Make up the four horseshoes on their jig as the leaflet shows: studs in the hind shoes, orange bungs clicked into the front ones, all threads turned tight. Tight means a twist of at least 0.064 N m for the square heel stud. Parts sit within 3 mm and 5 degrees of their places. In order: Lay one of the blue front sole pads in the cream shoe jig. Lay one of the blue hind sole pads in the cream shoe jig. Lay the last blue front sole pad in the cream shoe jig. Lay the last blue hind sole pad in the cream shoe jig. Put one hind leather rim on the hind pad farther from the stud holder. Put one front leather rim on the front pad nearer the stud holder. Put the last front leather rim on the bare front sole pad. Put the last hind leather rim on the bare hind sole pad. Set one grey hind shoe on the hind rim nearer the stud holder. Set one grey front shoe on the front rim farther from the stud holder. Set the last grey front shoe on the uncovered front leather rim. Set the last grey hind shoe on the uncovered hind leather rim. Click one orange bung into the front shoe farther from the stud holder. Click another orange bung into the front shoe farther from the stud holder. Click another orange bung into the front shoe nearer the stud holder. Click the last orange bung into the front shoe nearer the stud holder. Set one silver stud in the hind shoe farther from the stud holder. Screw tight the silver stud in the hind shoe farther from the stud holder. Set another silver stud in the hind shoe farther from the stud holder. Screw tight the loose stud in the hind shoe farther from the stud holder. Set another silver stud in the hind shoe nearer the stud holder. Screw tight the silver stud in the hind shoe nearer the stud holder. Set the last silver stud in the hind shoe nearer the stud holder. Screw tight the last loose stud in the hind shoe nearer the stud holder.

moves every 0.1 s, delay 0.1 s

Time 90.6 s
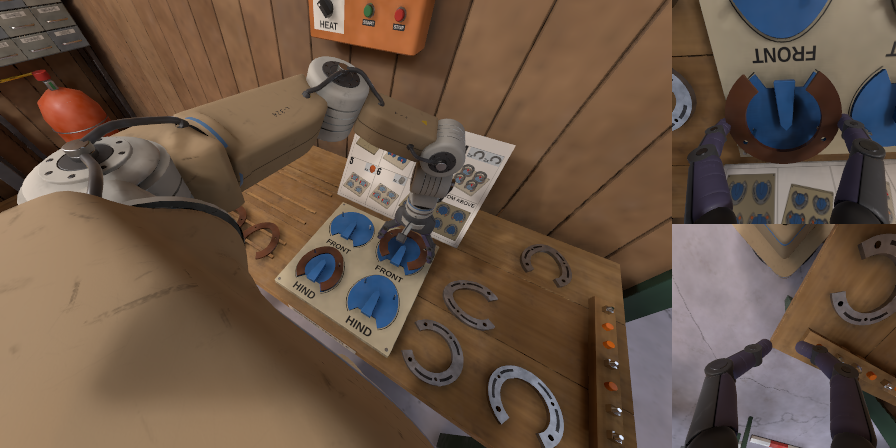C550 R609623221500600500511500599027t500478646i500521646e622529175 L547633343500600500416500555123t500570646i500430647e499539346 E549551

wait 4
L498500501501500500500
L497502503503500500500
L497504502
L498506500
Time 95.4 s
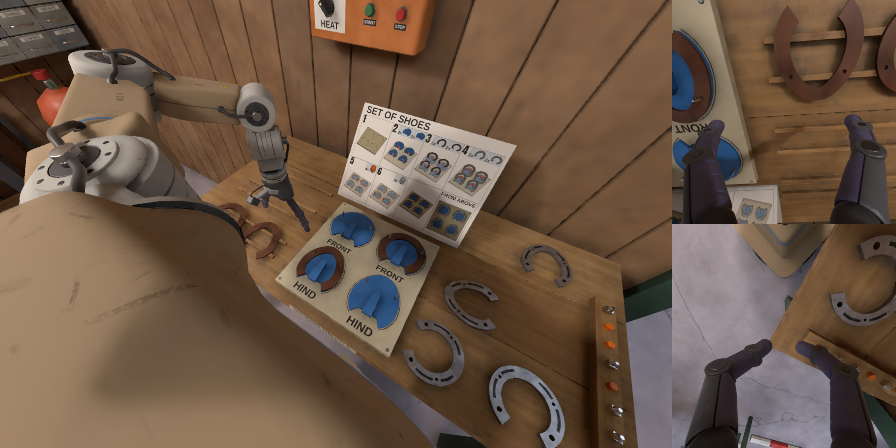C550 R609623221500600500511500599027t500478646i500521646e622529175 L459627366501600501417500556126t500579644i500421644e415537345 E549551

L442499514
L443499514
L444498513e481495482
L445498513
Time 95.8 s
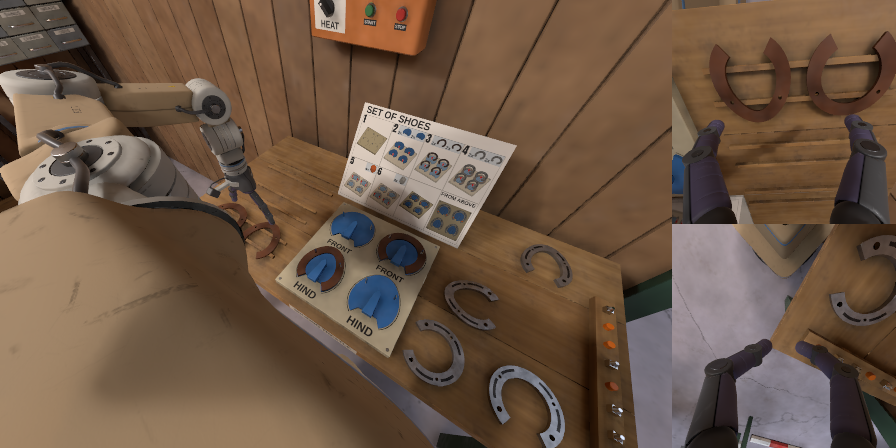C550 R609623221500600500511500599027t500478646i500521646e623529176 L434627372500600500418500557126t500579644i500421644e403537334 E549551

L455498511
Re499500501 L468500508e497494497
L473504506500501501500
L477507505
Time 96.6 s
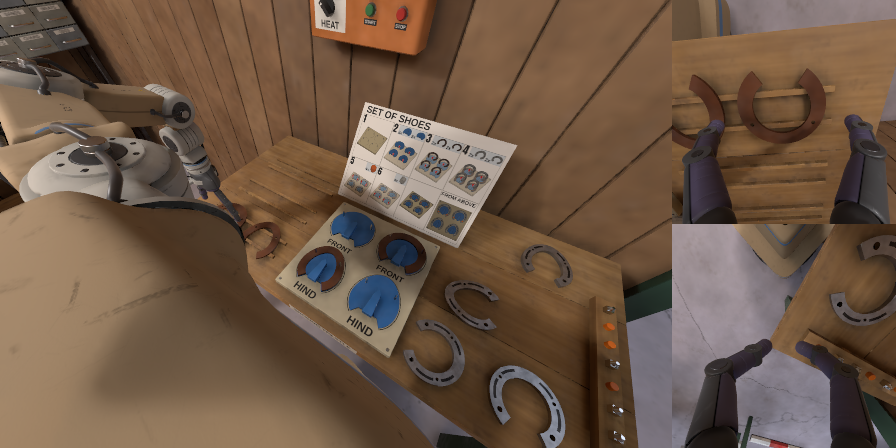C550 R609622221500600500511500599027t500478646i500521646e623529176 L413633378500600500419500558126t500579644i500421644e402535333 E549551

hold
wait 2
L501498498
L502498498
hold
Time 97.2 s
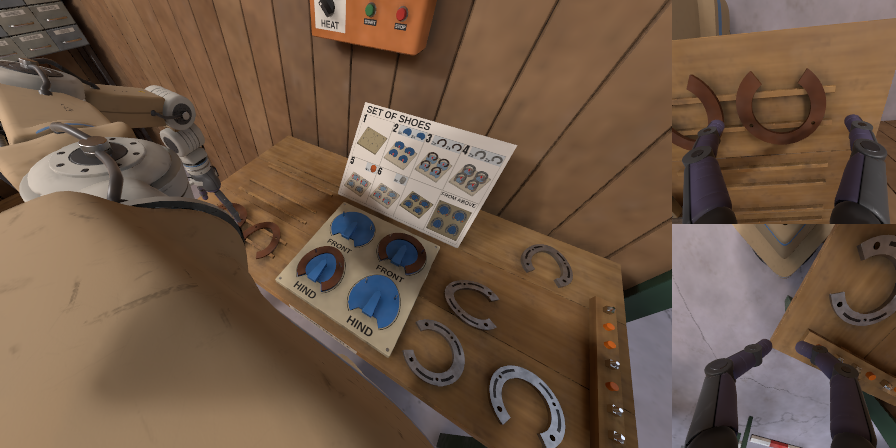C550 R609622221500600500511500599027t500478646i500521646e623529176 L413633378500600500418500558126t500579644i500421644e402535333 E549551

hold
hold
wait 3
L500505497
L499512496500499499500
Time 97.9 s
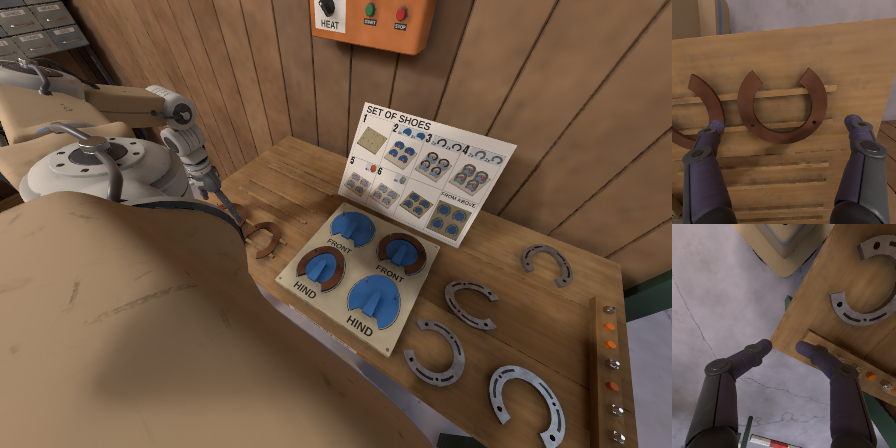C550 R609622221500600500511500599027t500478646i500521646e623529176 L413634378500600500418500558126t500579644i500421644e402535333 E549551

L499516497
L499517498
L499514498
L500510498
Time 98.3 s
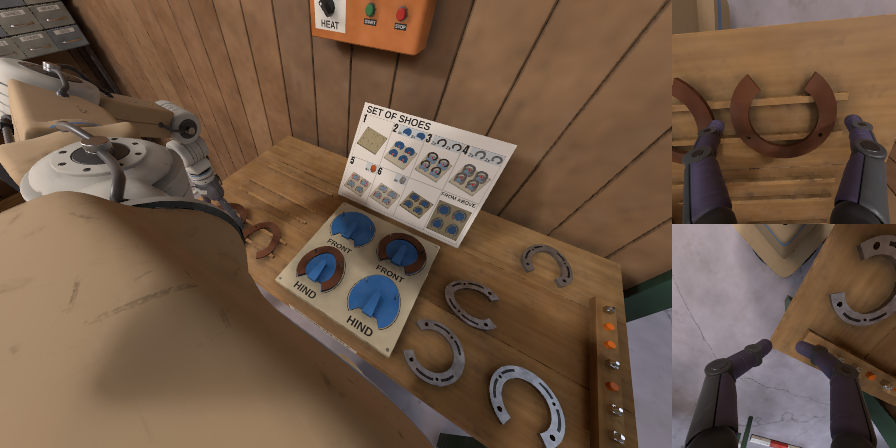C550 R609622221500600500511500599027t500478646i500521646e623529176 L413641377500600500418501557126t500579644i500421644e404536336 E549551

L500504499
L500500499
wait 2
Lt500493502i500505503
Lt500490503
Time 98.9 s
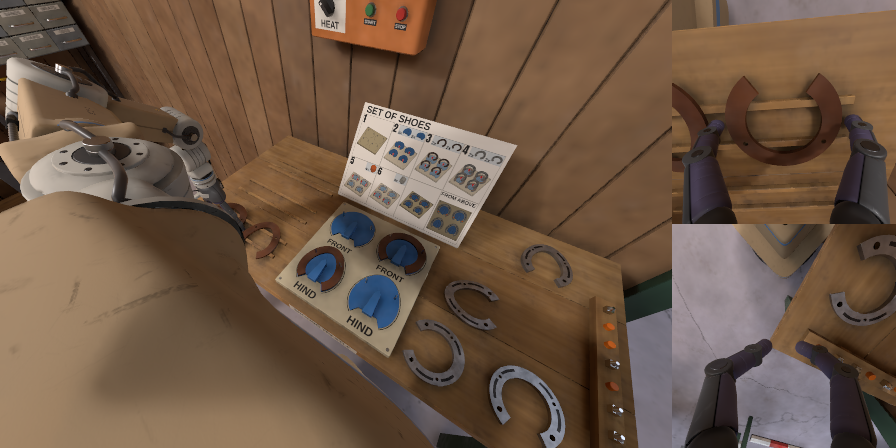C550 R609622221500600500511500599027t500478646i500521646e622529176 L413643377500600500418500557126t500579644i500421644e405536336 E549551

Lt500491502i500505502
Lt500499501i500506501
Lt500502500i500502501
Lt500492503i500514505
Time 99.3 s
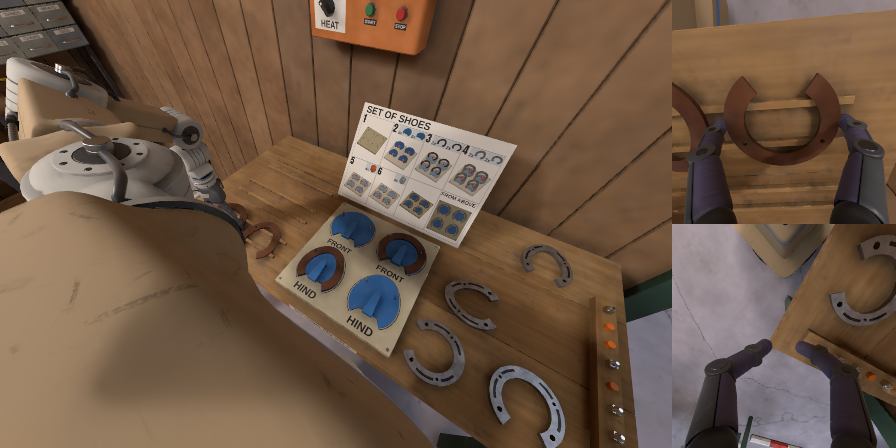C550 R609622221500600500511500599027t500478646i500521646e623529176 L413643377500600500418500557126t500572646i500427646e405536336 E549551

Lt500481505i500528507
Lt500474505i500539506
hold
Lt500475504i500538505
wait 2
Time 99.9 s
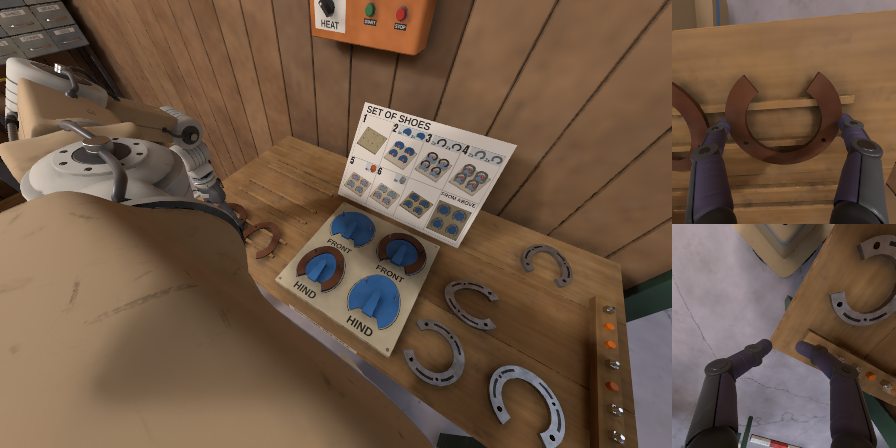C550 R609622221500600500511500599027t500478646i500521646e622529176 L413643377500600500418500557124t500570647i500429648e404536336 E549551

L500489499
L501478499
L507466498
L516460496
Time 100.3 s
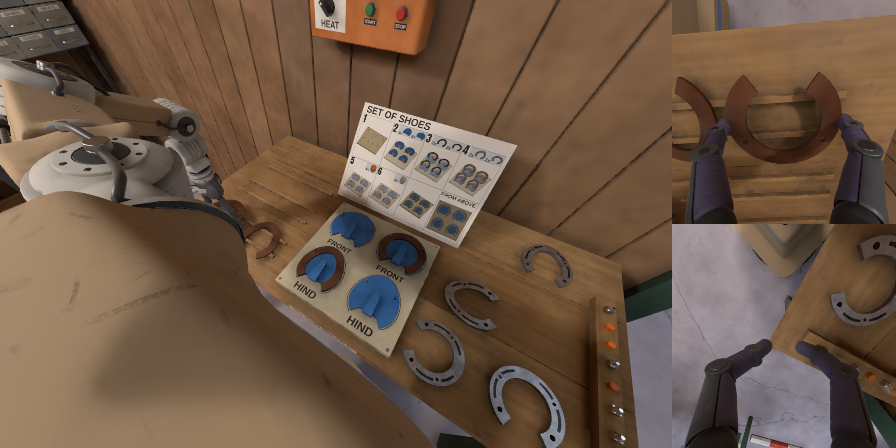C550 R609622221500600500511500599027t500478646i500521646e623529176 L415634377501600500418500557124t500570647i500429648e402534333 E549551

L532472494
L547487493
L555495493500499500500
L557498492
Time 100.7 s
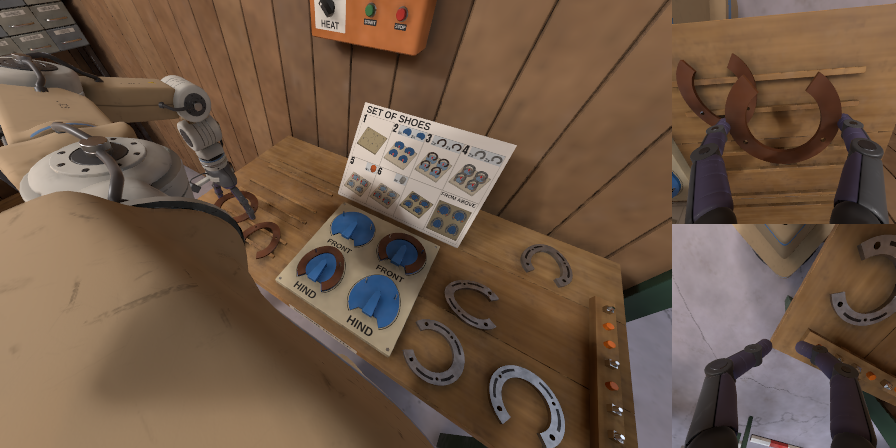C550 R609622221500600500511500599027t500478646i500521646e623529176 L433627375500600501418500557124t500570647i500429648e404534336 E549551

L555499491
L556498492
L556498492
L555498492500499500500
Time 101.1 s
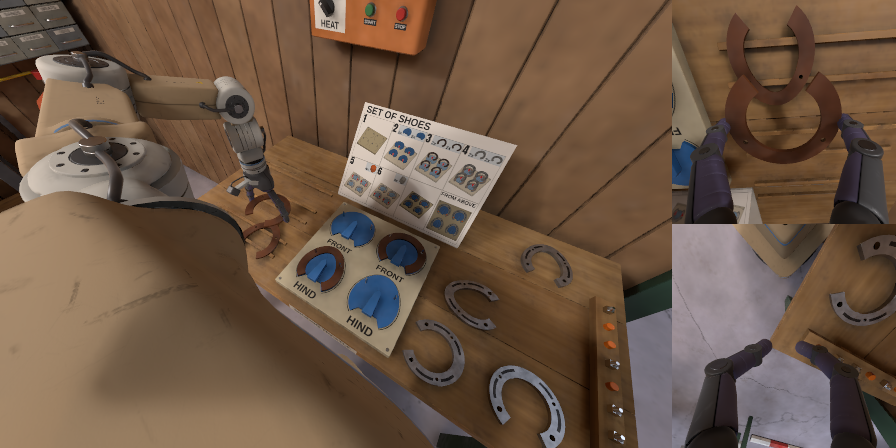C550 R609622221500600500511500599027t500478646i500521646e622529176 L458627372500600501417500556124t500570647i500429648e416537346 E549551

L555498491e542504525
L556498491e545501522
L556498492500499499500
L556498492
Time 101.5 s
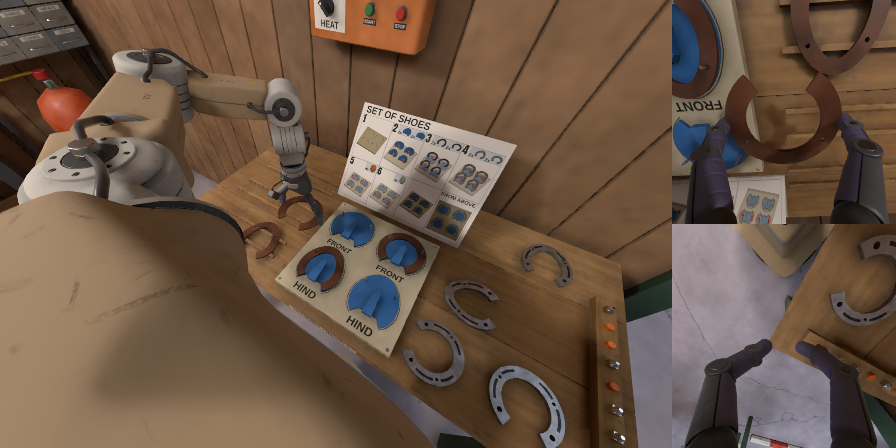C550 R609622221500600500511500599027t500478646i500521646e622529176 L482627369500600501417499555124t500570647i500429648e435538356 E549551

L555498491e553497512
L550499492e552490508
L541499494
L531499496
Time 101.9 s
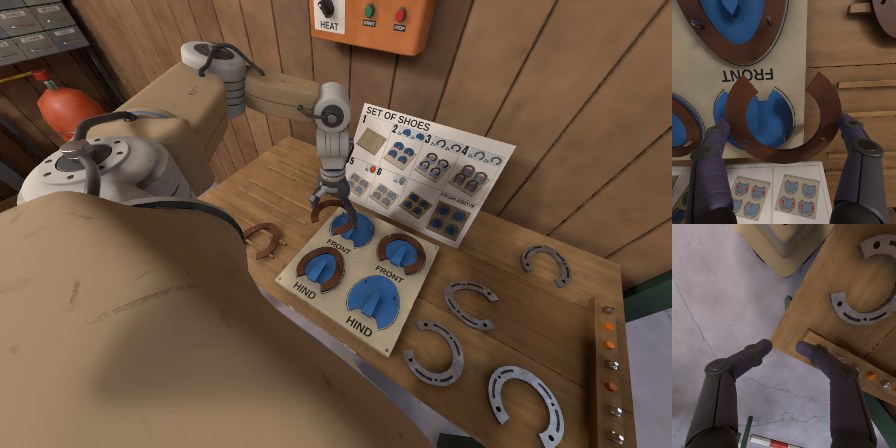C550 R609623221500600500511500599027t500478646i500521646e622529176 L502628366500600501416499555124t500570647i500429648e452537359 E549551

L526502496
L521506496
L514509497
L507510498
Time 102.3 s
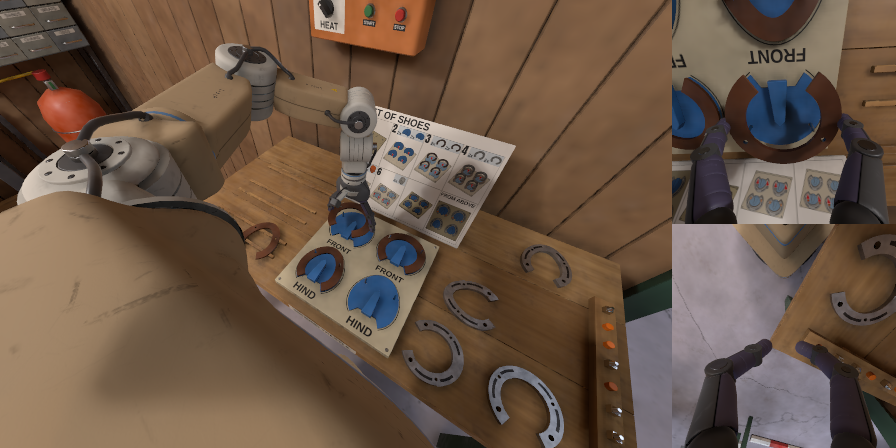C550 R609623221500600500511500599027t500478646i500521646e622529176 L513631365500600500416500555124t500570647i500429648e465538359 E549551

L502506499
L499501499500499500500
hold
hold
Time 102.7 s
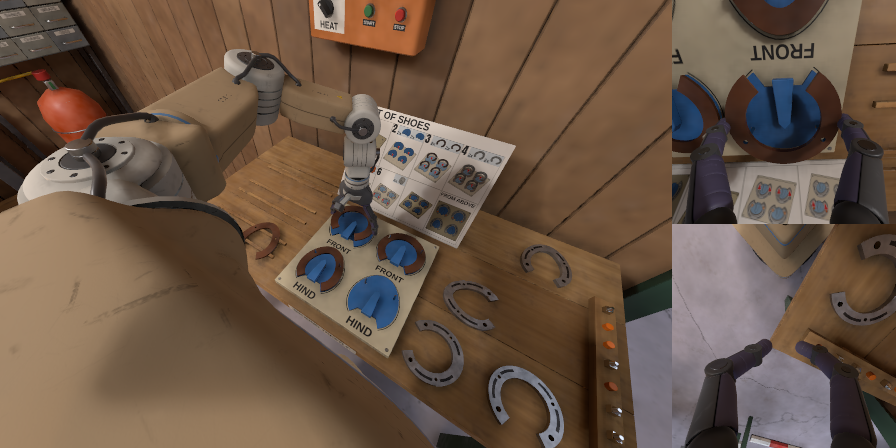C550 R609623221500600500511500599027t500478646i500521646e622529176 L514633365500600500416500554124t500570647i500429648e466539359 E549551

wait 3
L498498500
hold
L499499499
hold
hold
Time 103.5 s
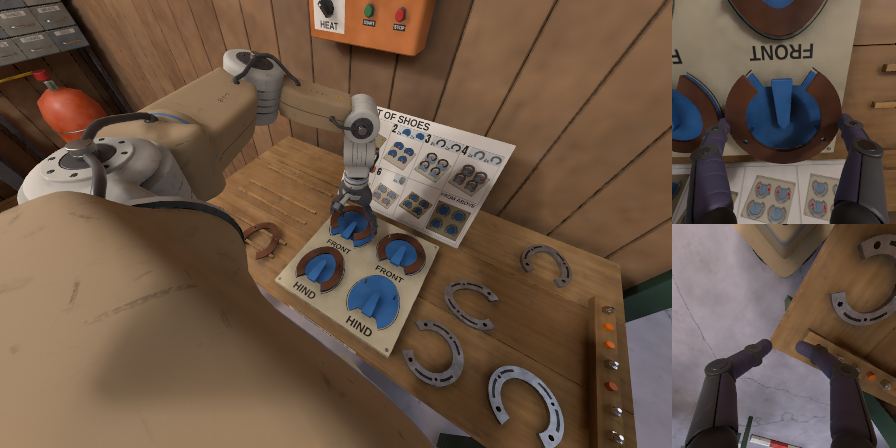C550 R609623221500600500511500599027t500478646i500521646e622529176 L514633365500600500416500554124t500570647i500429648e466539359 E549551

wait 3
L499500499501500499500
L498502499502500498500
L498505499
L499506499501500499500
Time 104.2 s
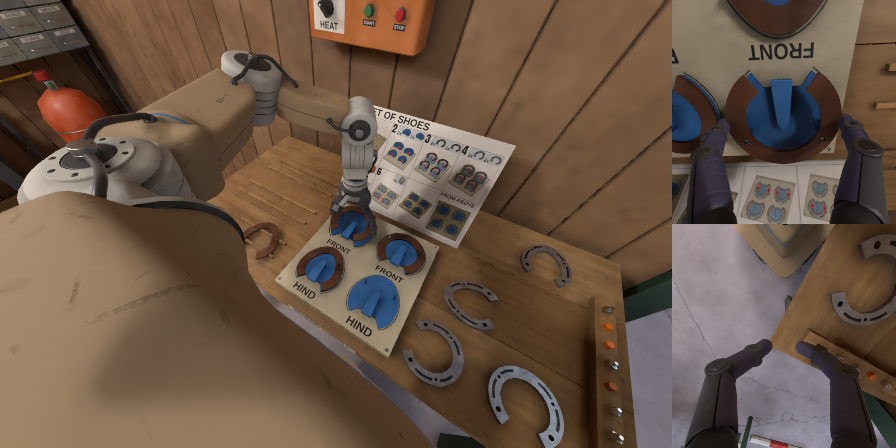C550 R609623221500600500511500599027t500478646i500521646e622529176 L513634365502600502416500554124t500570647i500429648e465540359 E549551

L500508499
L499508499
L499507499
L499505499
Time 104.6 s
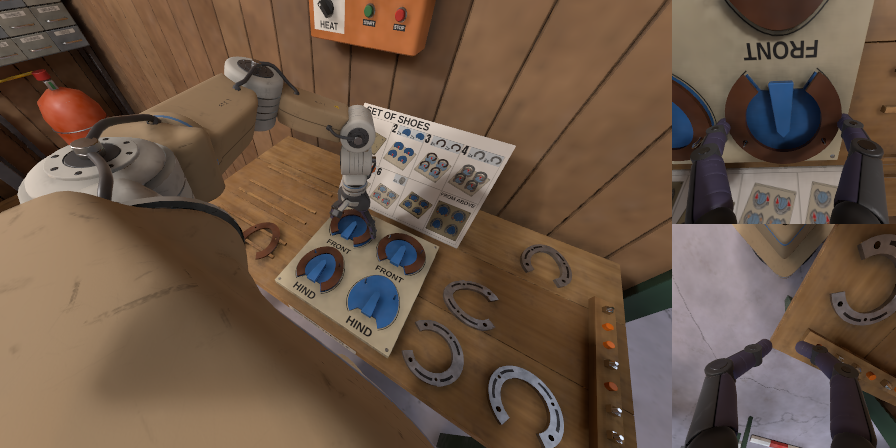C550 R609623221500600500511500599027t500478646i500521646e622529176 L513638365502600503416500554124t500570647i500429648e465542359 E549551

hold
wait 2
Lt500488503i500519505
Lt500499500i500500501
Lt500502500i500498499
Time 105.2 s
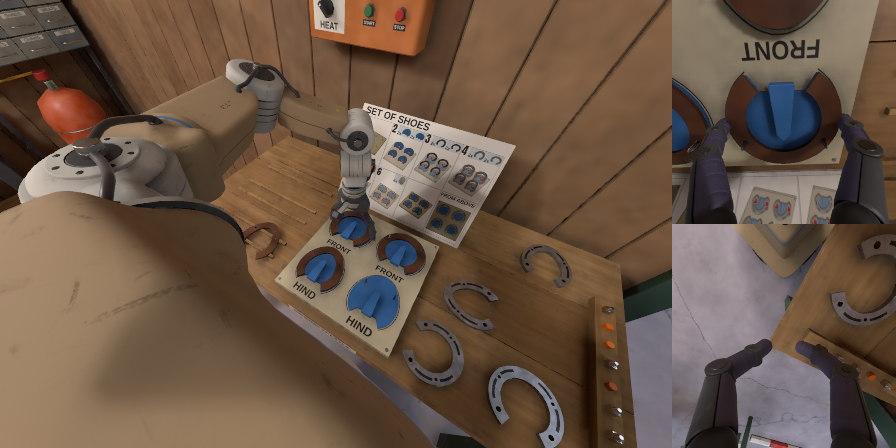C550 R609623221500600500511500599027t500478646i500521646e622529176 L513639365502600503416500554125t500570647i500429648e465543359 E549551

Lt500504499i500497498
Lt500508498i500495497
Lt500508497i500494496
Lt500504498i500497498
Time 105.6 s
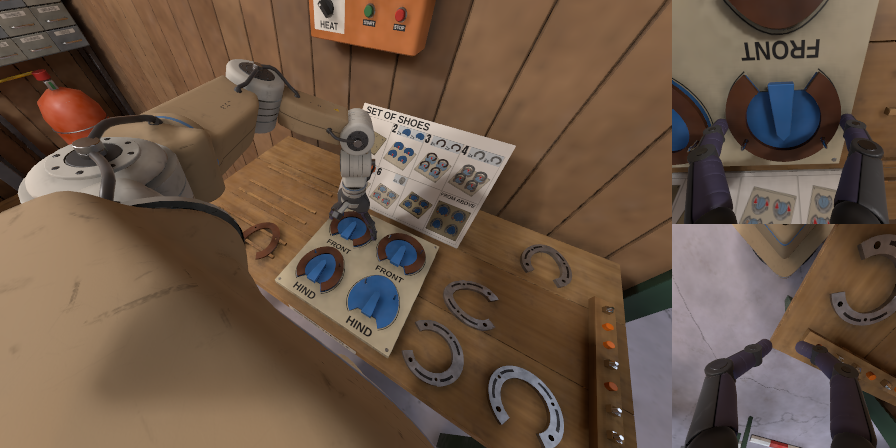C550 R609623221500600500511500599027t500478646i500521646e622529176 L513639365502600503416500554126t500575646i500425646e465543359 E549551

hold
hold
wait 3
L499489499t500494502i500502502
L498478499
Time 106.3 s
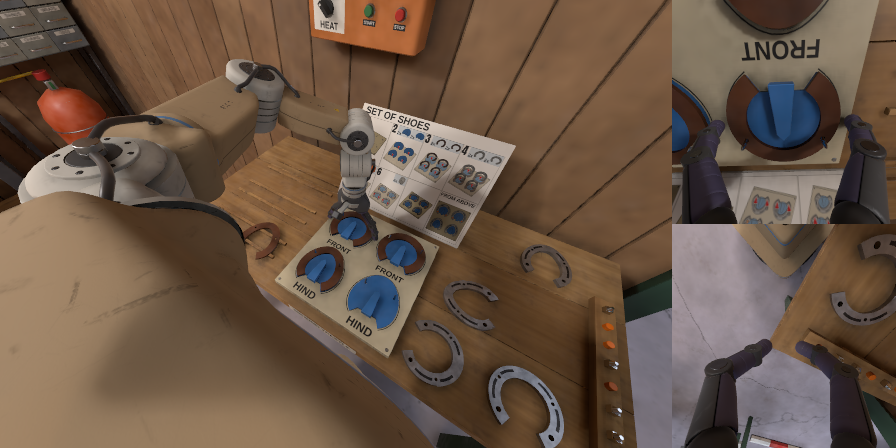C550 R609623221500600500511500599027t500478646i500521646e622529176 L513639365502600503416500554126t500579644i500422644e465543359 E549551

L488472498i500503502
L476472496t500500501i500502501
L460483495499499501500t500490504i500518505
L448495494t500500501i500503501
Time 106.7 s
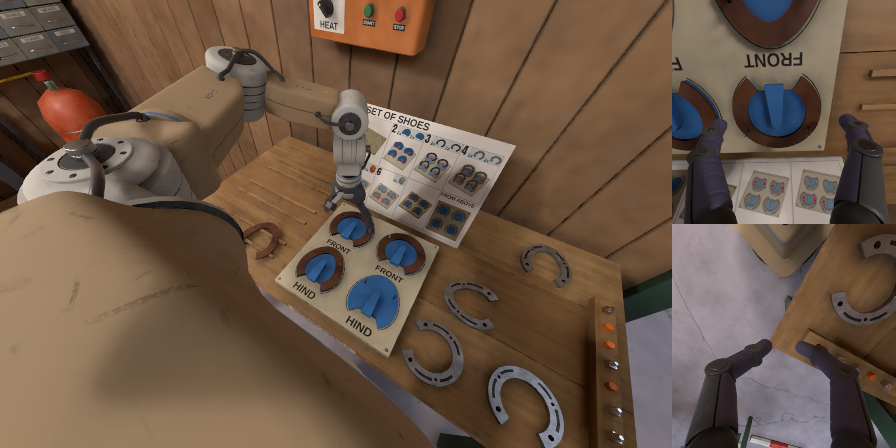C550 R609623221500600500511500599027t500478646i500521646e622529176 L506628364502600503416500554126t500574646i500425646e453537359 E549551

L443499493t500486504i500523506
L442499493t500505498i500494498
L441499493499499501500
L441499493
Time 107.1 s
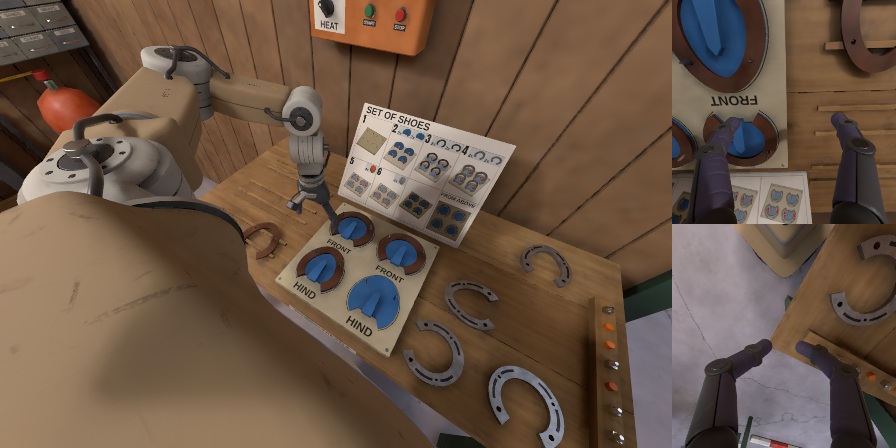C550 R609623221500600500511500599027t500478646i500521646e622529175 L485627362502600502415500553109t500565649i500439650e435537356 E549551

L443499492499499501500
L445499492
L453499494e466501473
L463501495499499501500e475504476
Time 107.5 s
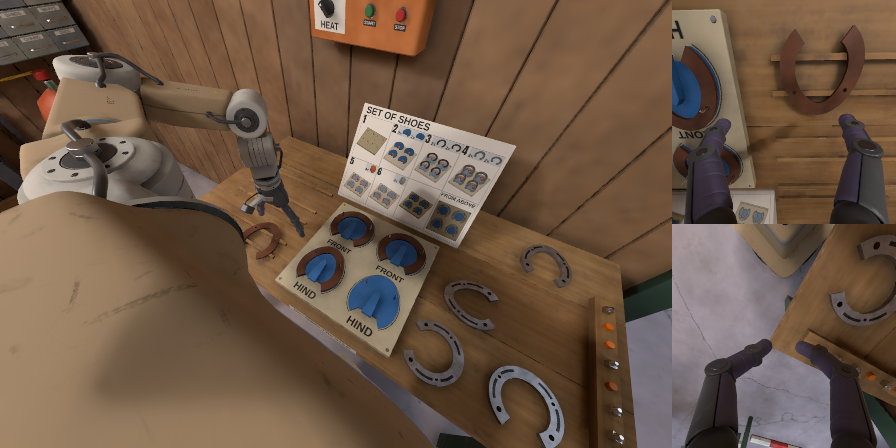C550 R609623221500600500511500599027t500478646i500521646e622529176 L457627359501600501415500552126t500574646i500428647e409537341 E549551

L471504496
L477507497
L485510497
L493511498
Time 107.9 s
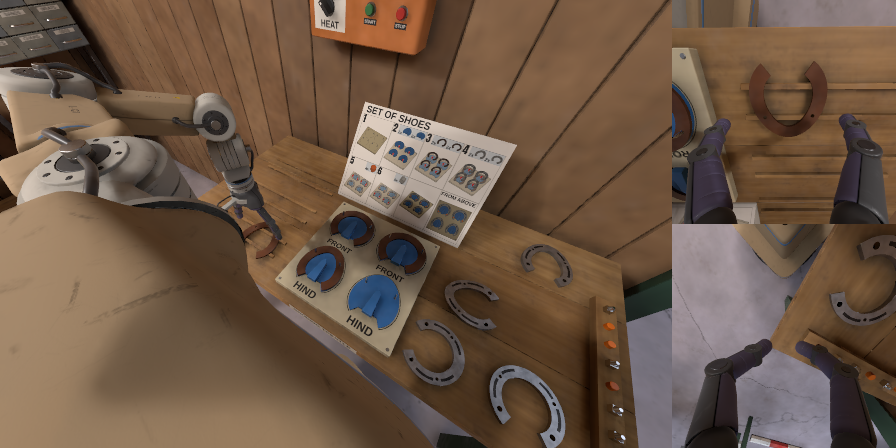C550 R609622221500600500511500599027t500478646i500521646e622529176 L446629357501600500414500551126t500574646i500427647e403537335 E549551

L497507499
hold
hold
hold
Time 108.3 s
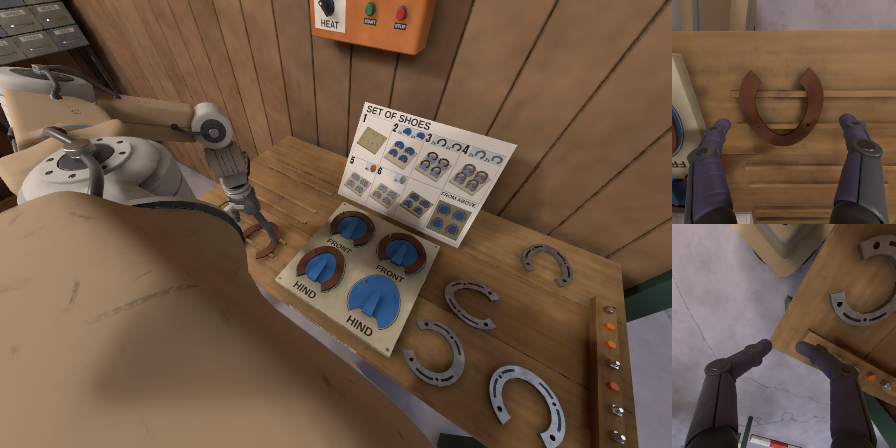C550 R609622221500600500511500599027t500478646i500521646e622529176 L444633357500600500414500551126t500574646i500427647e403537335 E549551

hold
hold
L501499498
hold
hold
L500498499
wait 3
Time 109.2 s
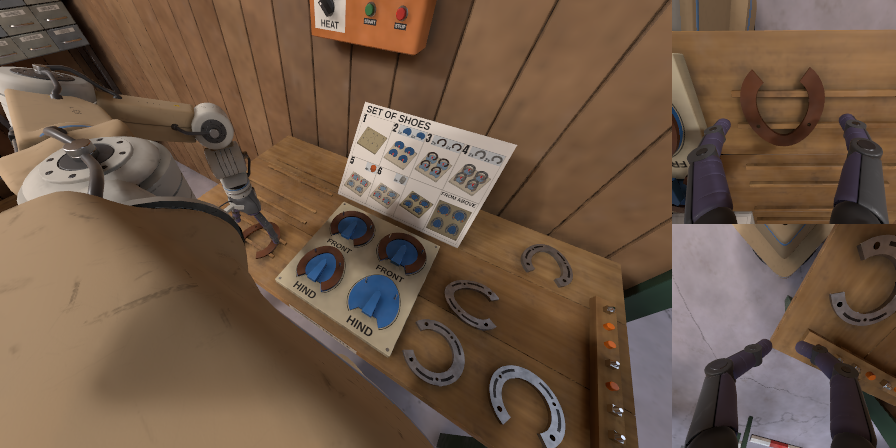C550 R609622221500600500511500599027t500478646i500521646e622529176 L444633357500600500414500551126t500574646i500427647e403537335 E549551

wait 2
L500505498
L501512497
L500516498
L500516499
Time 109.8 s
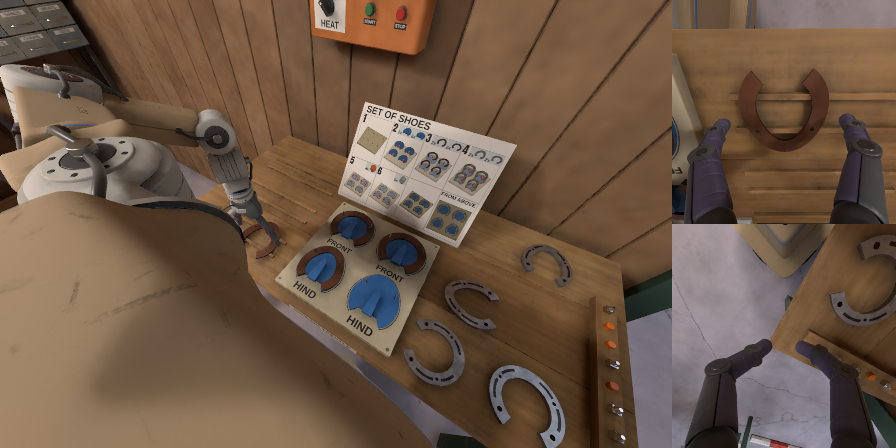C550 R609622221500600500511500599027t500478646i500521646e622529176 L445638357500600500414500551126t500574646i500427647e405537337 E549551

L500514499
L499510498
L499504498
hold
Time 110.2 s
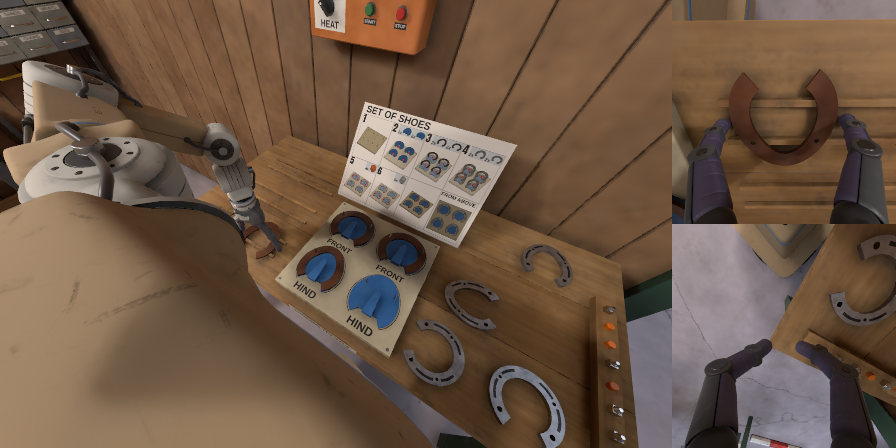C550 R609622221500600500511500599027t500478646i500521646e622529176 L444643357500600500414500551126t500574646i500427647e407538339 E549551

hold
Lt500495500i500505500
hold
Lt500495500i500505500
Lt500496500i500504500
Li500504500
Lt500499500i500501500
Lt500493502i500513503
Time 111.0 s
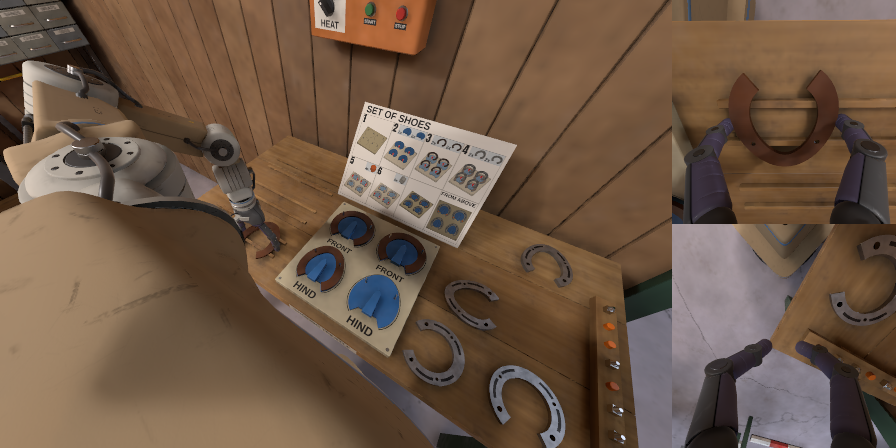C550 R609622221500600500511500599027t500478646i500521646e622529176 L445643357500600500414500551116t500567646i500434646e407538339 E549551

Lt500483504i500528504
Lt500475504i500539502
L500499499i500537501
Lt500474502i500537500
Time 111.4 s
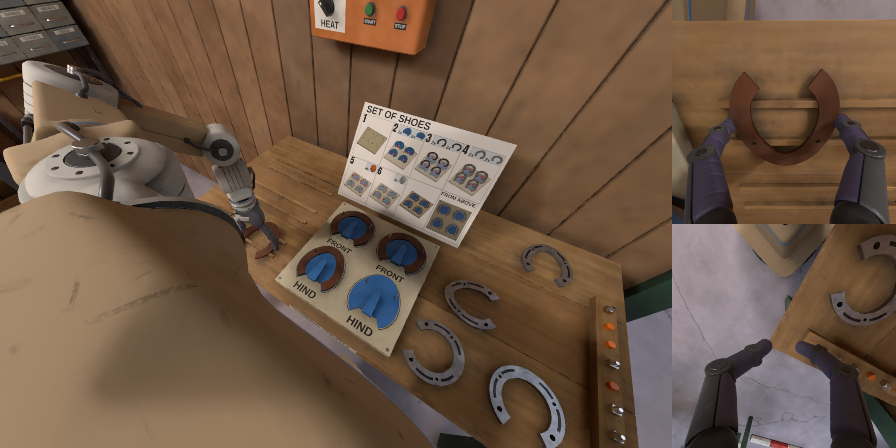C550 R609622221500600500511500599027t500478646i500521646e622529176 L445643357500600500414500551112t500565647i500437648e407538339 E549551

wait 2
L500489499
L501478498
L506467496
L514461493
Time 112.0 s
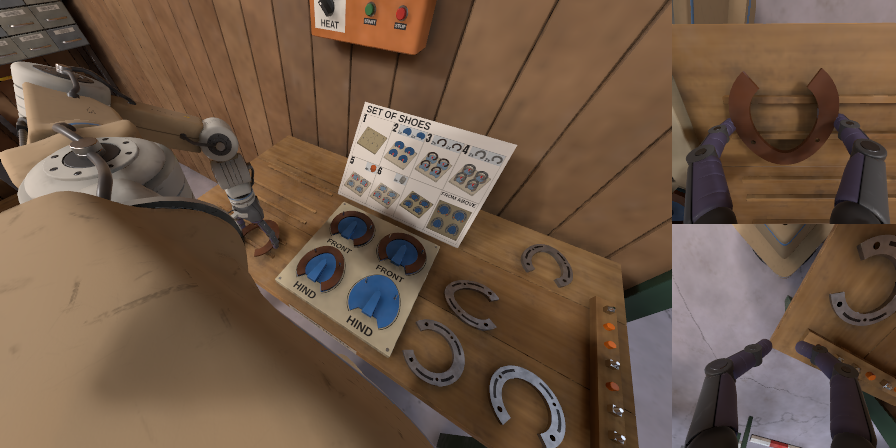C550 R609622221500600500511500599027t500478646i500521646e622529176 L445637356500600500414500551111t500565647i500437647e404537336 E549551

L529471487500501501500
L543486482
L550495479
L551498478
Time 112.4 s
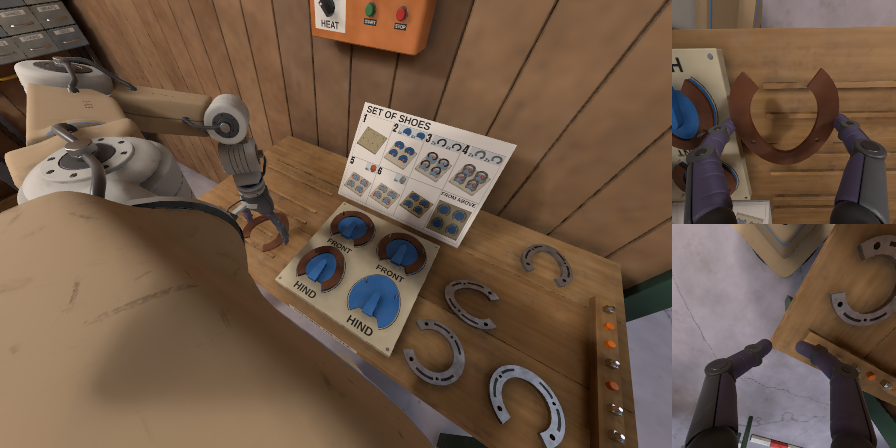C550 R609622222500600500511500599027t500478646i500521646e622529176 L460627351500600501415499552111t500565647i500437647e415537346 E549551

L551499478e556499532
L550499477500501499500e559495527
L550498474500501499500e566496521
L549498471e568495515
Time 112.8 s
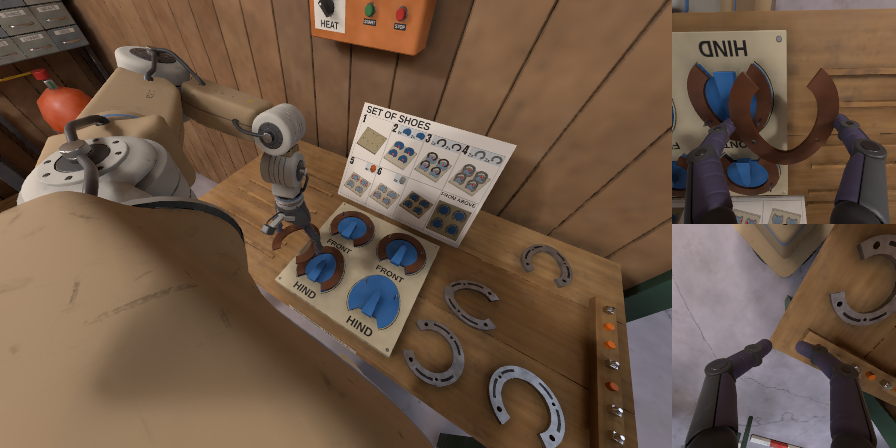C550 R609622221500600500511500599027t500478646i500521646e622529176 L482627341500600501415499553111t500565647i500437647e441536358 E549551

L546498468e569496507
L544498466500501500500e571492500
L544499464e570494493
L543499465e564497486
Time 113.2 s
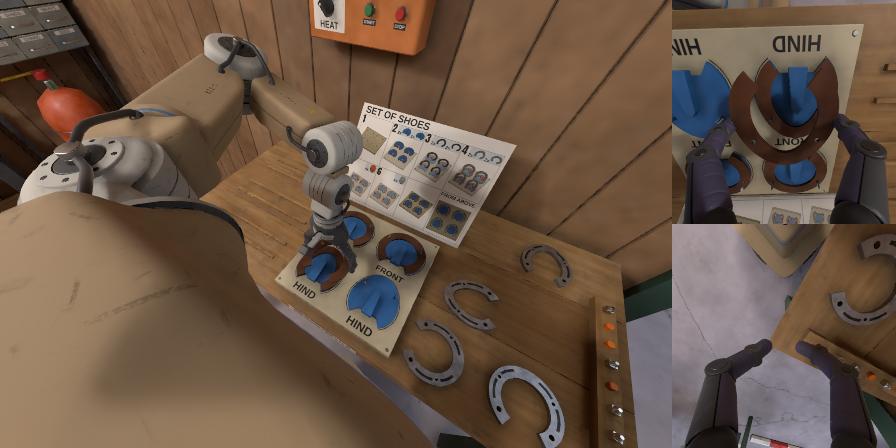C550 R609623221500600500511500599027t500478646i500521646e622529176 L500627329499600501416499554111t500565647i500437647e465534359 E549551

L541499466e556499482
L539499468499501499500
L530503474
L521507481
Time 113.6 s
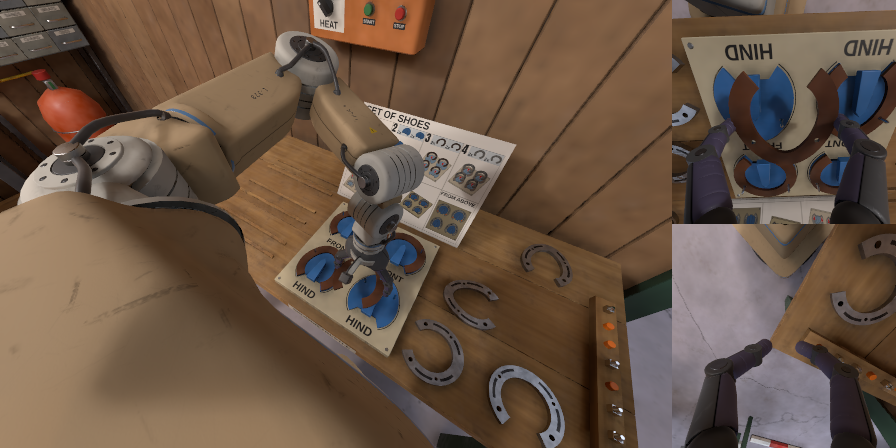C550 R609622221500600500511500599027t500478646i500521646e622529176 L519627315499600501416499554111t500565647i500437647e490533352 E549551

L511510490
L505510496
L501507499
hold
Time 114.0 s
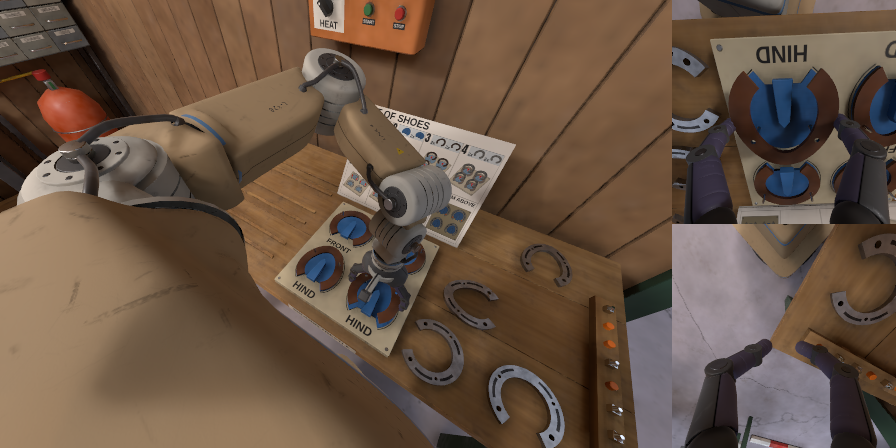C550 R609622221500600500511500599027t500478646i500521646e622529176 L526632310499600500416499554111t500565647i500437647e498538347 E549551

L498499500
hold
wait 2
L498499500
L497499501
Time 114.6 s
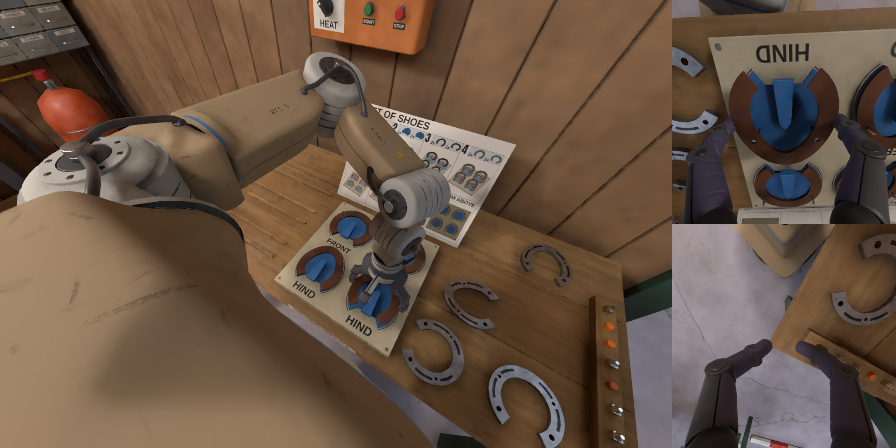C550 R609622221500600500511500599027t500478646i500521646e622529176 L526632310500600500416500554111t500565647i500437647e498538347 E549551

hold
hold
hold
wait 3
L500500500502500499500
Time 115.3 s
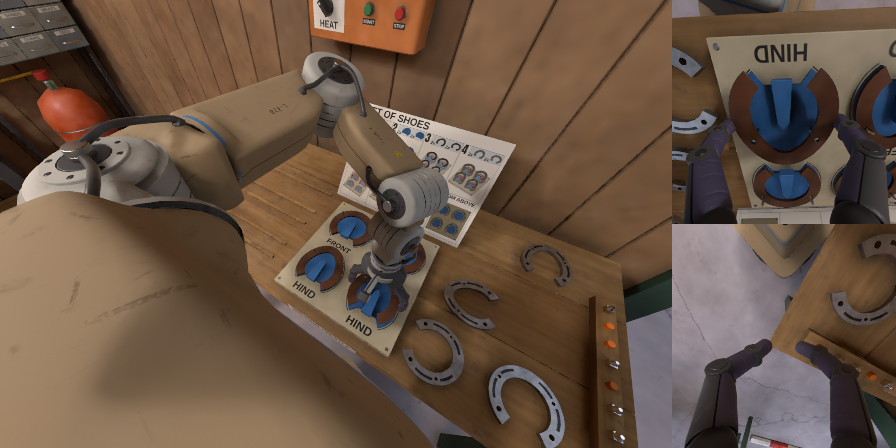C550 R609622221500600500511500599027t500478646i500521646e622529176 L525632310500600500416500554111t500565647i500437647e498538348 E549551

L500502500503500498500
L500504499
L499506499501500500500
L499508500
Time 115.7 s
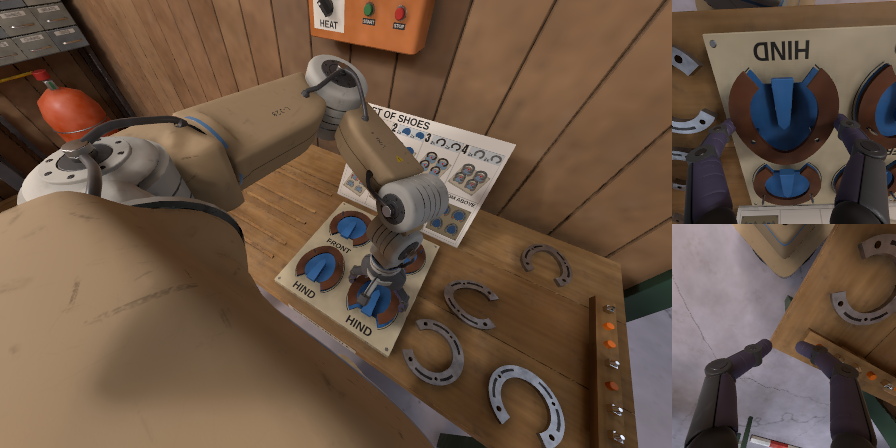C550 R609622221500600500511500599027t500478646i500521646e622529176 L526634310501600503416499554111t500565647i500437647e499539346 E549551

L499509501
L498508500
L499505500
L499502500
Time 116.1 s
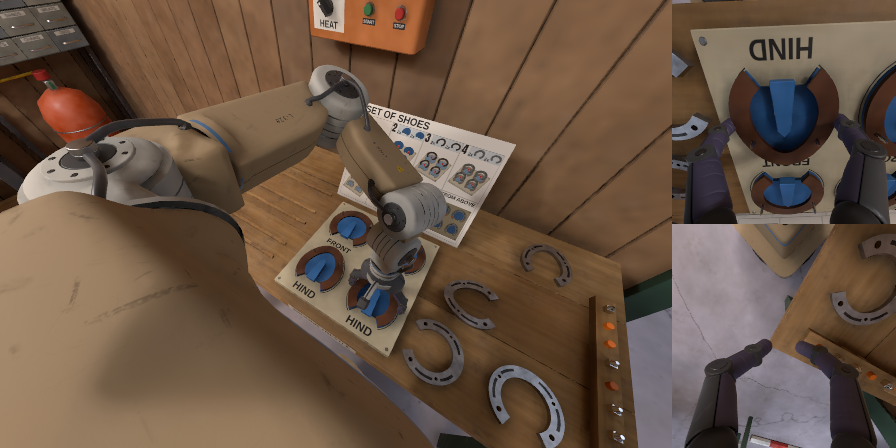C550 R609622221500600500511500599027t500478646i500521646e622529176 L525637310501600503416499554111t500565647i500437647e499542346 E549551

hold
hold
Lt500488502i500519502
Lt500501500i500501500
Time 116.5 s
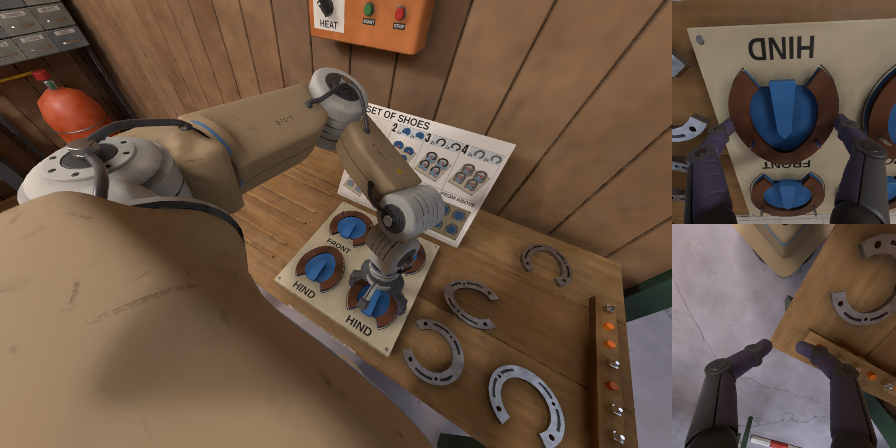C550 R609622221500600500511500599027t500478646i500521646e622529176 L526638310501600503416499554112t500565647i500436647e499542346 E549551

Lt500502500i500498500
Lt500504500i500497501
Lt500507500i500493501
Li500493500
